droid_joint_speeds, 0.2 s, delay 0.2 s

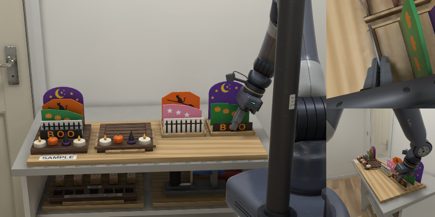R joints 17 40 99 37 47 64, 481 -24 50, 13 42 -90, 95 -31 0, 4. Torso joints 512. Camera -976 774 708, 88 -33 -34, -36 -93 -1

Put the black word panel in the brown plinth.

[0.01, -0.11, -0.02, -0.07, 0.10, 0.09, 1.00, 0.000]
